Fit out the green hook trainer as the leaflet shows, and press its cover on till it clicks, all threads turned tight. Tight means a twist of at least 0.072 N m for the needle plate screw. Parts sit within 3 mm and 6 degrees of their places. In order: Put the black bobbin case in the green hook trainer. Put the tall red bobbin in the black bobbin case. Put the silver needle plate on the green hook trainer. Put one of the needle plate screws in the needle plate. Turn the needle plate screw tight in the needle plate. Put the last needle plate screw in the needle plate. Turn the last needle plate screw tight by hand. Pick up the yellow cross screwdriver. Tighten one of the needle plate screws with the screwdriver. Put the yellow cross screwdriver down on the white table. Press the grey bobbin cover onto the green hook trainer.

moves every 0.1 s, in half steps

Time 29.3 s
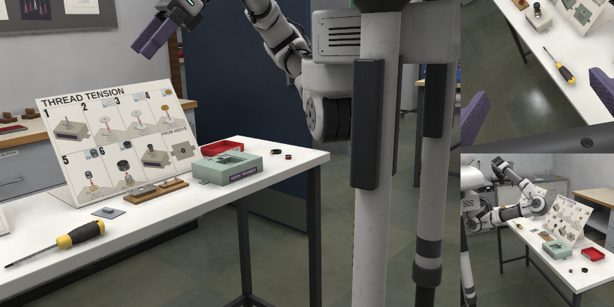C516 R459509451432570479466495594110e533513533

R500500500500500500497
R508510519500500498500
R521528547501500496493
R533544573503500493500
R538552588502502491496
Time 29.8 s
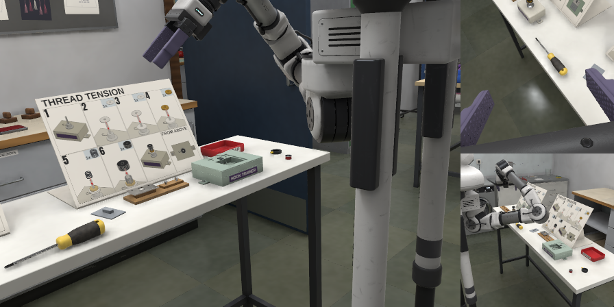C516 R464515461434572480466495594099e539521536

R542554595504502489500
R542556597504502489495
R542556597504500489500e564592500
R542556595502500489496
R542556595504502489500e567576487
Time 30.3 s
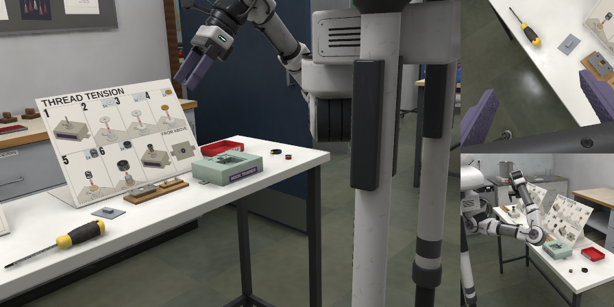C516 R474529485440578481466496594090e557545537

R544556597504502489496e589550478
R544556597504502489500e592536473
R544556597504502489496e593524469
R542556595504502489500e595512467
R544554595504502489496e582504465
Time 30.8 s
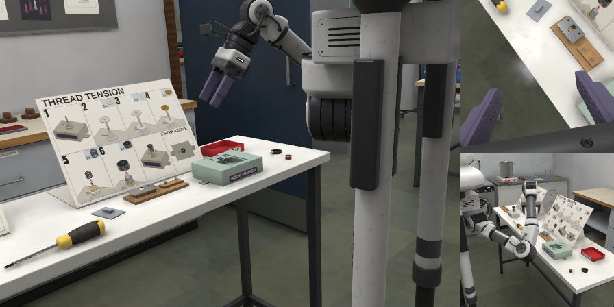C516 R485544509447583484467497594078e580555530

R544554595504502489500e563512470
R544554597504500489496e557502469
R544556597502500489500e547502473
R544554595504502489496e546488475
R544556595504502489500e538490479
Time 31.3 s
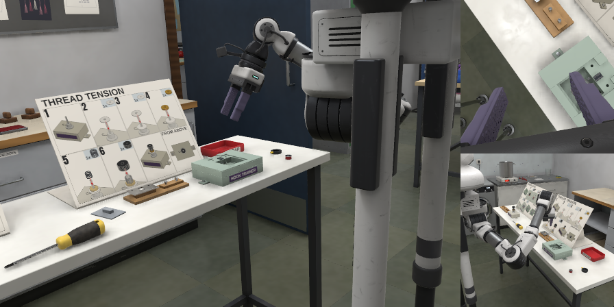C516 R496557534455588486467498594070e594556523

R544554597504502489495e527494484
R544554595502500489500
R542554595504500489496
R542554595504502491500
R544554595504502491496
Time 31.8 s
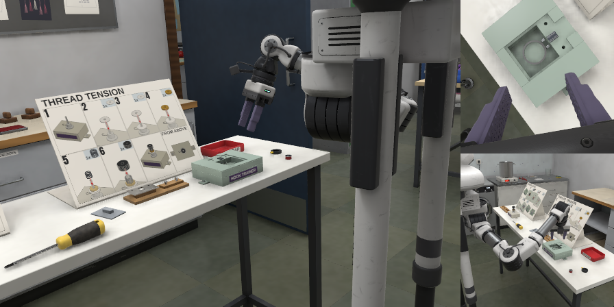C516 R507571558462592488467499595057e597556521

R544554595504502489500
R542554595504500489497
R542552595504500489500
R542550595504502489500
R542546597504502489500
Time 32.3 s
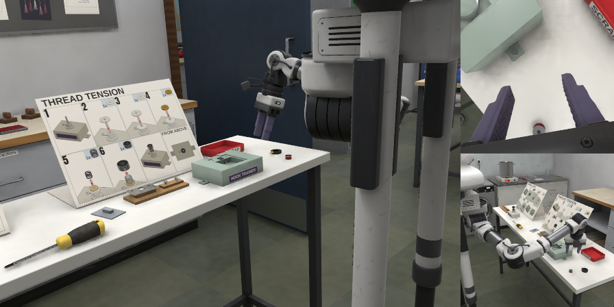C516 R518585582471595490468500595054e593555523

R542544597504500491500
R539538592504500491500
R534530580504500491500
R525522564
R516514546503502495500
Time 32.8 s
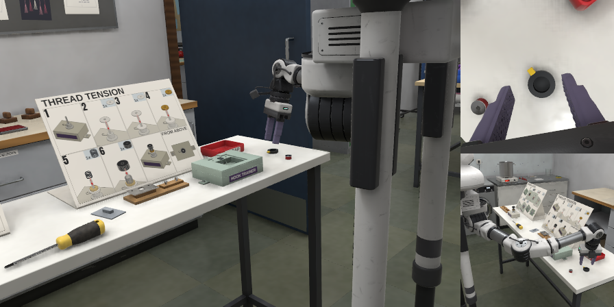C516 R527593602477597491467501595054e584551529

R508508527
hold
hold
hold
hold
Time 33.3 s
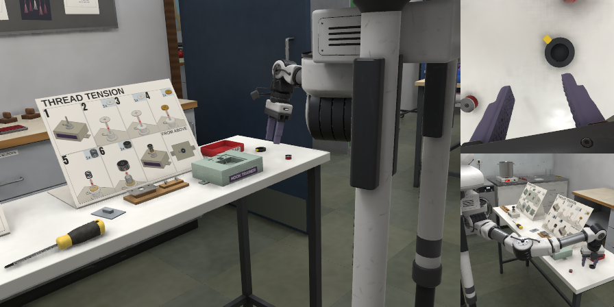C516 R528594604478597492468500595054e582550530

R487486507503494493500
R474478514507490484500
R462492521509484477500
R460516521511484475500
R466526520509486477500
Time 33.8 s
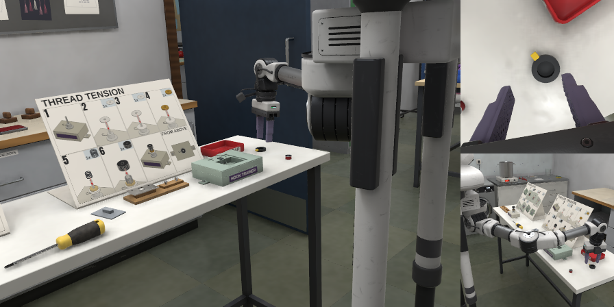C516 R520594609494600497458500591054e573545534

R476522513508490482500
R489512507
R497504503
hold
hold
hold
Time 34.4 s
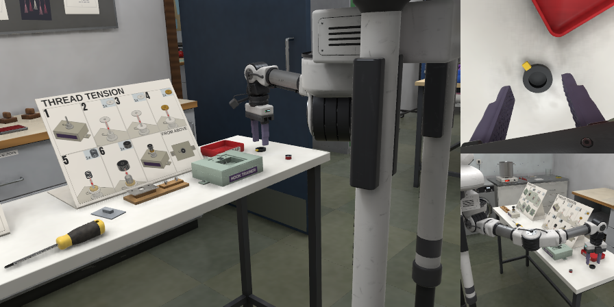C516 R518596610500600500455500589054e568545535

R500516500
R500530500
R500530500
R500516502
hold
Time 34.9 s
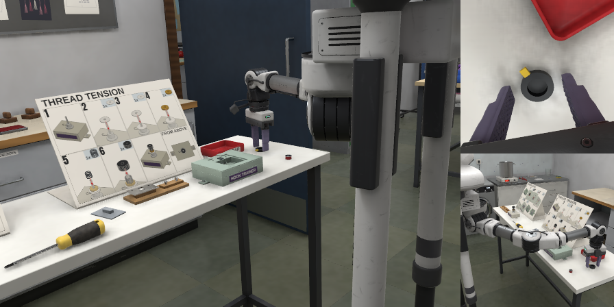C516 R518601610500600500455500589054e568547535

R500502500
hold
R500500500500500500469
hold
hold
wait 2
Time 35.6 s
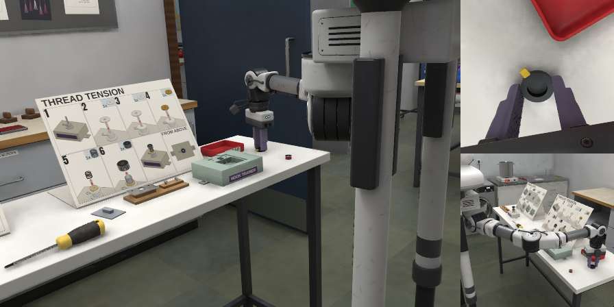C516 R518601610500600500455500589033e568547535

hold
hold
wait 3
R492474481500518500500
R481448461500538500500e525492492
R467432436500558500500
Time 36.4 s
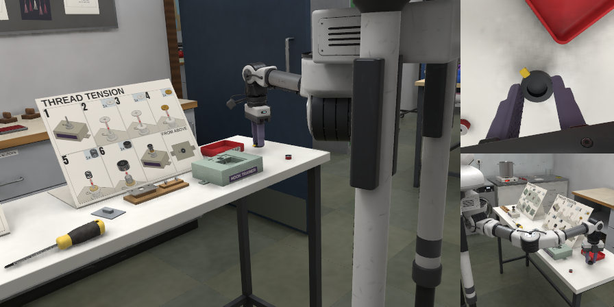C516 R516594605500600500471500596032e570546535

R459438419500574500500
R453448408500582500500e533474491
R452458402498584502500e533458491
R449468399498584502500
R448478397498586502500
